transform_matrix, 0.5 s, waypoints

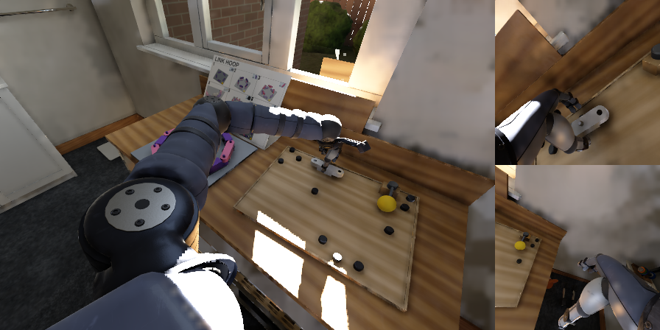R 500 -97 1061, 0 0 -100, 100 0 0, 96, tips 15 -12 123, 21 106 124, 4 106 125, -13 107 122, -28 104 102. L 648 360 775, 0 0 -100, -95 -30 0, 56, tips 15 -12 125, 24 -83 126, 6 -82 125, -10 -40 66, -22 -39 59. Head 56 43. Camera 96 68 1284, 41 60 -68, 83 -56 0
right matrix: 0.001 1.000 -0.001 0.500 1.000 -0.001 0.000 -0.097 0.000 -0.001 -1.000 1.061; gripper: 0.096; thumb: 0.015 -0.012 0.123; index: 0.021 0.106 0.124; middle: 0.004 0.106 0.125; ring: -0.013 0.107 0.122; little: -0.028 0.104 0.102
left matrix: 0.298 -0.954 -0.003 0.648 -0.954 -0.298 0.000 0.360 -0.001 0.003 -1.000 0.775; gripper: 0.056; thumb: 0.015 -0.012 0.125; index: 0.024 -0.083 0.126; middle: 0.006 -0.082 0.125; ring: -0.010 -0.040 0.066; little: -0.022 -0.039 0.059
head: 0.974 0.754

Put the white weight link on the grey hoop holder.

left matrix: 0.299 -0.954 -0.004 0.649 -0.954 -0.299 -0.004 0.360 0.003 0.005 -1.000 0.758; gripper: 0.040; thumb: 0.015 -0.019 0.125; index: 0.024 -0.072 0.126; middle: 0.006 -0.072 0.125; ring: -0.010 -0.040 0.065; little: -0.021 -0.039 0.060
head: 0.971 0.755
